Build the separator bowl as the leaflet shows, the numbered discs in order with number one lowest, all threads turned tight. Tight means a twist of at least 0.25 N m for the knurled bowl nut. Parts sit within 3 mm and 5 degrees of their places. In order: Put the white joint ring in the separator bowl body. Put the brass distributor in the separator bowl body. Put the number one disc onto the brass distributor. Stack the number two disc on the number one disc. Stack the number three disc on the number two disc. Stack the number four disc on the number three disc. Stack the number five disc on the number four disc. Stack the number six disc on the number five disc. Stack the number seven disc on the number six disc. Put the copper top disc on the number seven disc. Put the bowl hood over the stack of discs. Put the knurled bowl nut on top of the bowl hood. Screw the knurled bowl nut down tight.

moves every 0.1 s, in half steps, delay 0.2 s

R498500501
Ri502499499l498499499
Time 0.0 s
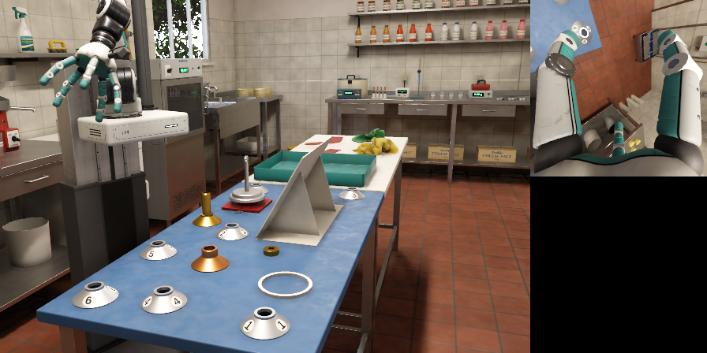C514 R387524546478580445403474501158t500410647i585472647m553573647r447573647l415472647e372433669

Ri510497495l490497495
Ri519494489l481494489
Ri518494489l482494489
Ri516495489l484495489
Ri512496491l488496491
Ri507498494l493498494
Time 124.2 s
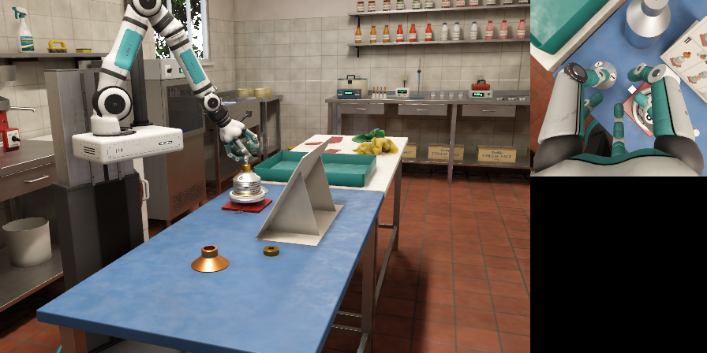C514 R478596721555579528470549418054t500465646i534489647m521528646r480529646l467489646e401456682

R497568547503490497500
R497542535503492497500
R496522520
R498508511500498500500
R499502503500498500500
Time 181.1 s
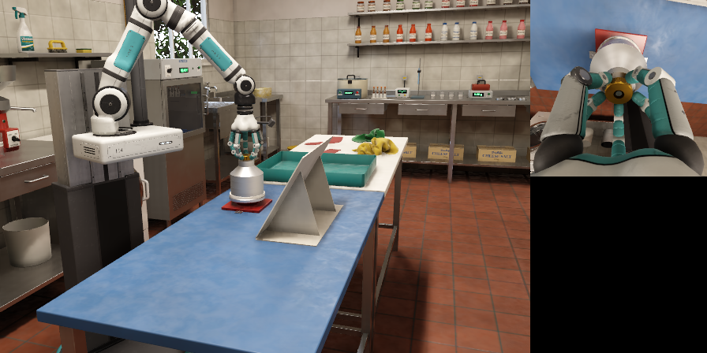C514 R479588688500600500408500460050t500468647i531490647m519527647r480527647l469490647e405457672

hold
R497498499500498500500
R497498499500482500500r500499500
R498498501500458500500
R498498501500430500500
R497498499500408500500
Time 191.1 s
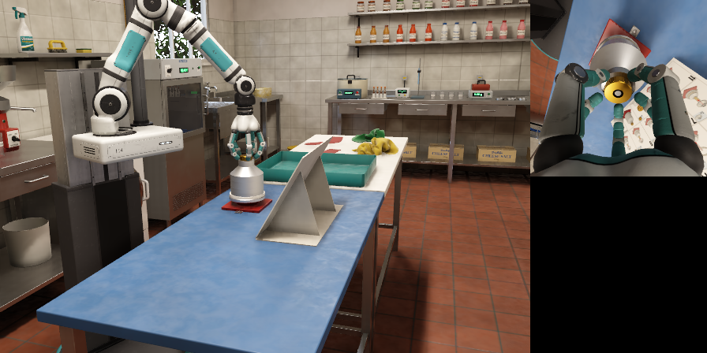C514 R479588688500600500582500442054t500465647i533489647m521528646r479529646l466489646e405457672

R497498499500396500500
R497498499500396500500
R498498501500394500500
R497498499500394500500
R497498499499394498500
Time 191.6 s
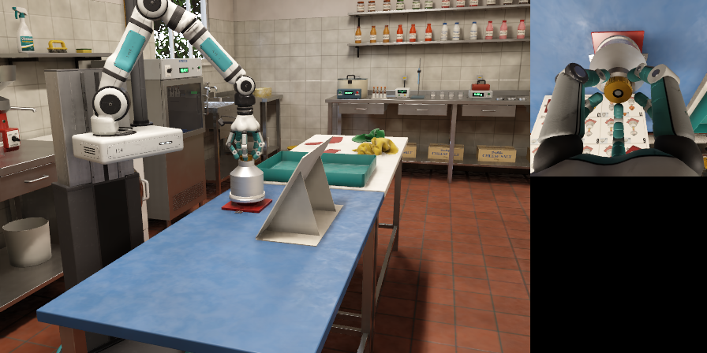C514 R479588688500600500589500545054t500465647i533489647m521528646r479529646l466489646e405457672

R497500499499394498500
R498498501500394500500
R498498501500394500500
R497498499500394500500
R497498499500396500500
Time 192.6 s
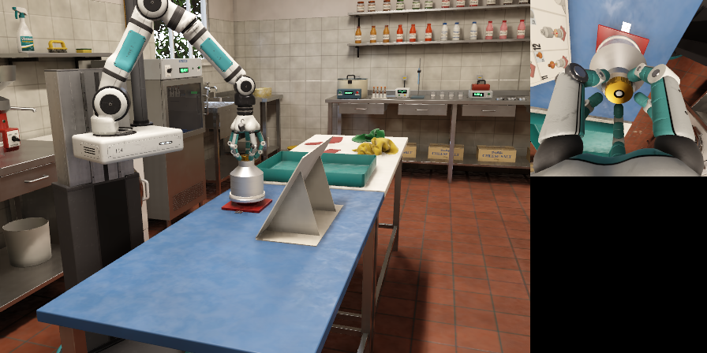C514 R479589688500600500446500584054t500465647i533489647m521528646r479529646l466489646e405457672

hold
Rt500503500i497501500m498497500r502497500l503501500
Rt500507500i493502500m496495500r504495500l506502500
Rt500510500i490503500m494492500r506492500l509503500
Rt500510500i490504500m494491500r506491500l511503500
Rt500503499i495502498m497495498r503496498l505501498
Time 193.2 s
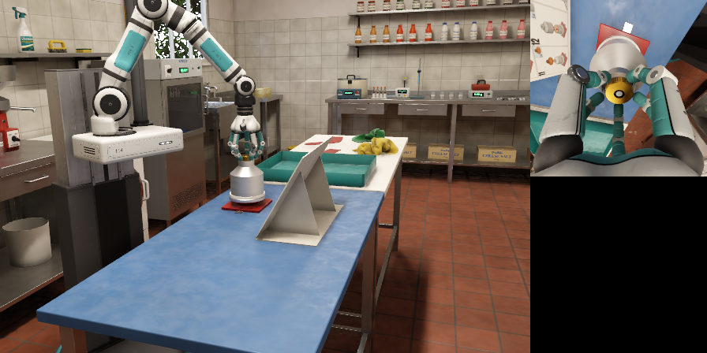C514 R479589688500600500444500583046t500470647i530490647m518525647r481526647l469490647e405457672

Rt500508495i487504493m492489493r507490493l510503494
Rt500513492i481506489m489484489r511485489l516505490
Rt500510495i485505492m491488493r509489493l512504494
R500496500499512498500t500510495i485505492m491488492r509489493l512504494
R500496500499534498500t500512494i483505491m490486491r511487492l514505493
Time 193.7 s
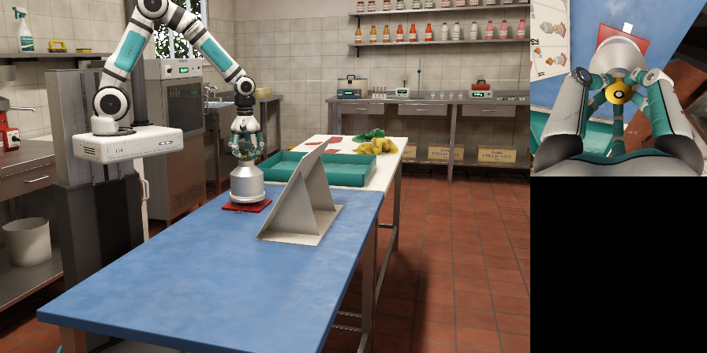C514 R479589688500600500444500583038t500473646i526491646m516522646r484522646l475492645e405457672

R498496501502560499500t500513494i480506490m488484490r512485491l516505492
R498496501502586499500t500514493i479507489m487483489r512484490l517505491
R498496501500602500500
R498496501500606500500
R498496501500606500500
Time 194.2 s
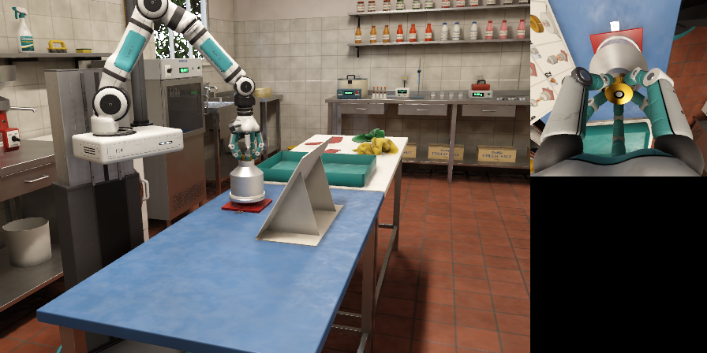C514 R479589688500600500492500600038t500474646i526491646m516522646r484522645l475492645e405457672

R498496501500606500500
R498496501500606500500
R498496501499606498500
R500496500499606498500
R500496500502606499500
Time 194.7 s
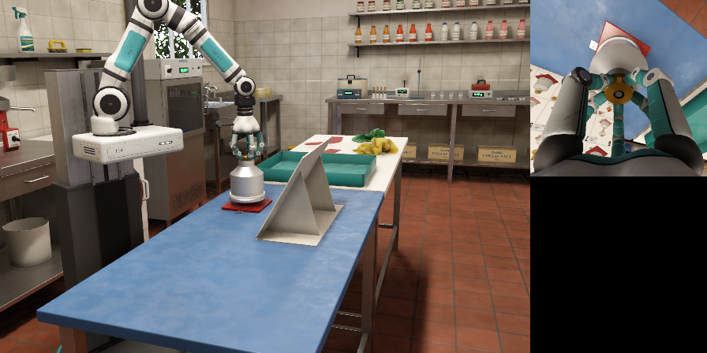C514 R479589688500600499585500553037t500473646i526491646m516521645r484521645l475492645e405457672

R500496500502606499500
R500494500500604500500
R501494502500604500500
R501494502499606498500m488484490r513486491
R500494500499606498500
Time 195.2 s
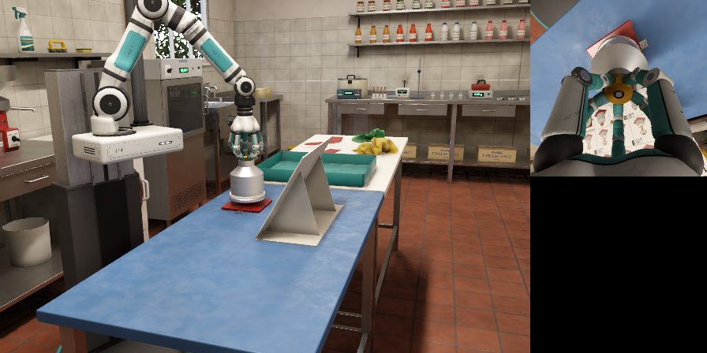C514 R478589688499600500595501469037t500473646i526491646m516521645r484521645l475492645e406457672

R500494500499606498500
R500494500500606500500
R500494500500606500500
R500494500499606498500
R500494500499606498500
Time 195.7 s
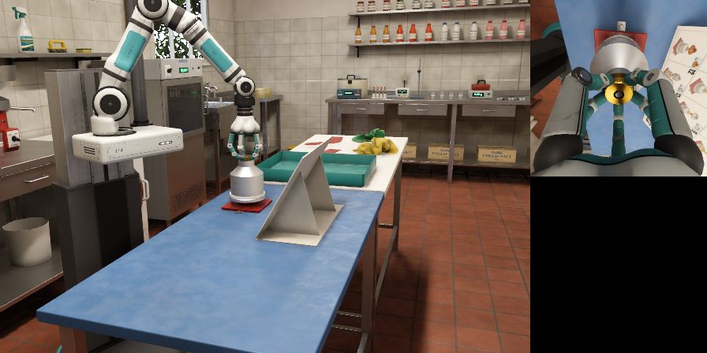C514 R478589688499600500517500401038t500473646i526491646m516521645r484522646l475492645e406457672

R502494499500606500500i480508489m486485490r512484490l517502492
R502494499500590500500
R499494498499562498500i483512490m483487490r508481490l519497492
R497494499499534498500i485515490m481489490r506479490l520493491
R498494501500516500500i486517490m480490490r505478490l521491491
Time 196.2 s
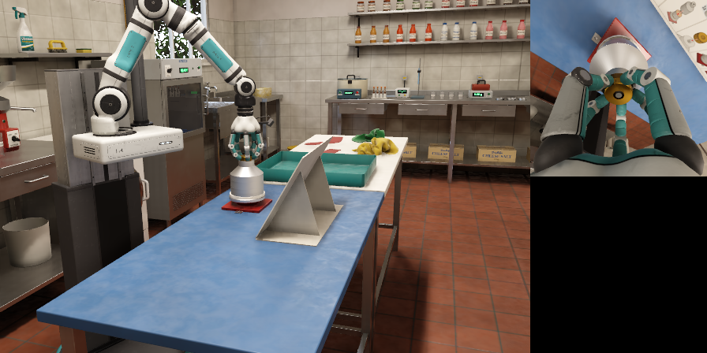C514 R479589688500600500442500419037t500474645i522486645m520518645r489525645l473498645e406457672

Ri486518490m479491490r504478490l521490491
Ri487518490m478491490r503478490l522489491
Ri487519490m478492490r503477490l522488491
Rt500507497i492507496m491494496r504489496l512496496
Rt500501500i499499500m501499500r501500500l500501500
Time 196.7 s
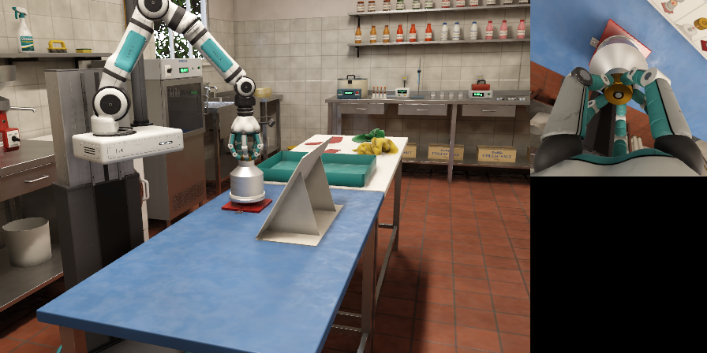C514 R479589688500600500435500424037t500474645i523488645m519518645r488524645l473496645e406457672

Rt500499500i500498500m501500500r501501500
Rr500500499l500501500
R497496499t500499499i500499499m500501499r499500499l500500499
Ri501500499l499499499
Rt500495500i505499499m502504499r497503499l496498499
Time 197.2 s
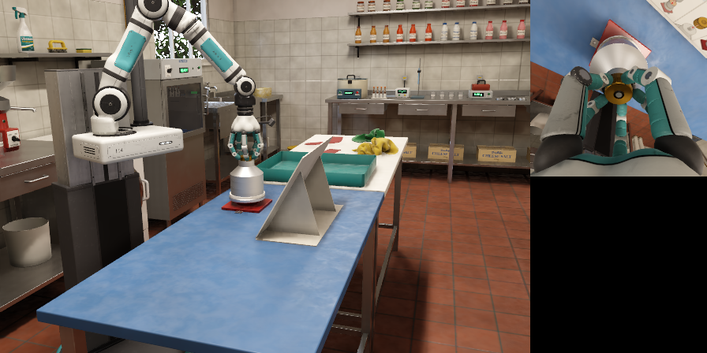C514 R479589688500600500434500425042t500472646i524486646m522520646r487527646l471497646e405457672

Rt500494500i507501500m501507500r494503500l495495500
Rt500495501i507502501m500507501r494502501l496494501
Rt500497501i505502501m499505501r495500501
R497488499t500498501i503502501m499503501l500497501
R497472499i502501501l500498501
R496452499502500493500
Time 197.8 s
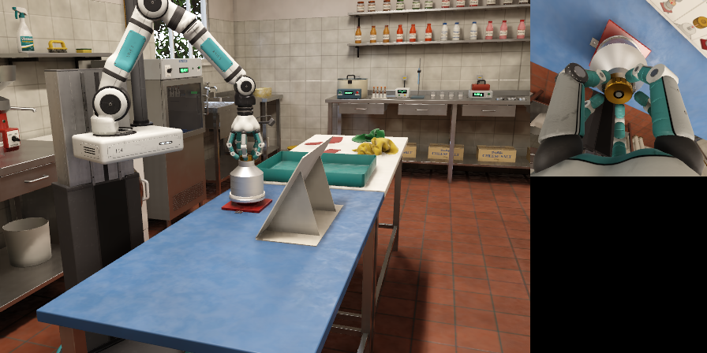C514 R479589688500600500434500425053t500466646i531488646m522527646r481529646l467491646e405457672

R493438498505500484500
R490434497507500470500
R486442496508500457500
R482450498508500451500
R478458497510500454500
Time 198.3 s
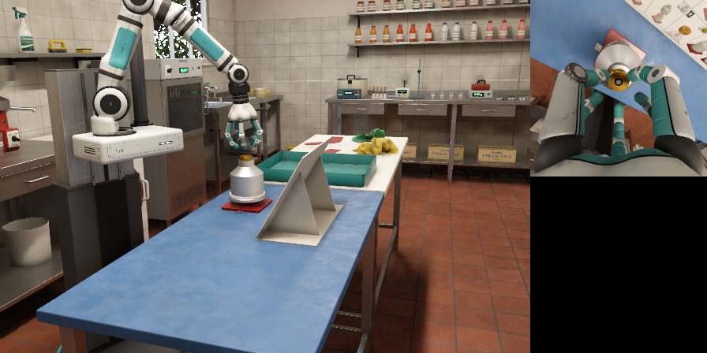C514 R478575688516599504435514426054t500465646i533489647m521528646r480529646l467489647e386450668

R475464496507500464500
R474468492504500475500
R479476495504500486500
hold
R497498497
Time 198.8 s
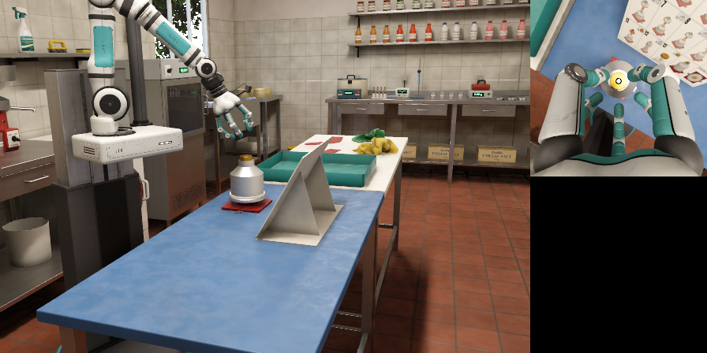C514 R474565687547588510443538427054t500465646i533489647m521528646r480529646l467489647e366448663

R499500498
hold
hold
hold
hold
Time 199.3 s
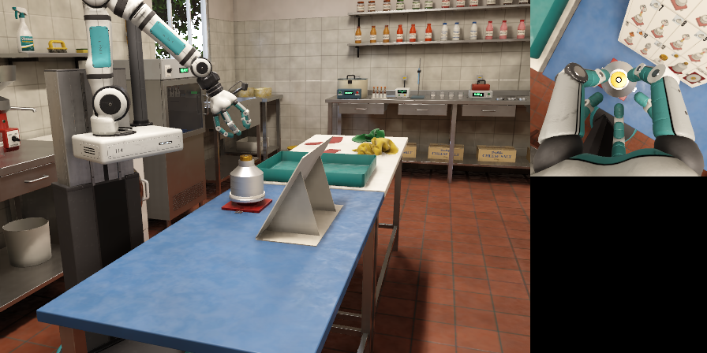C514 R473564687549587510444540428054t500465646i533489647m521528646r480529646l467489647e363448663

hold
hold
hold
hold
hold
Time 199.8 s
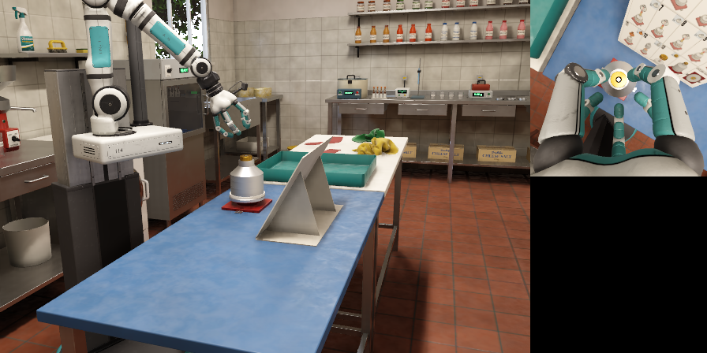C514 R473564687549587510444540428054t500465646i533489647m521528646r480529646l467489647e363448663

done
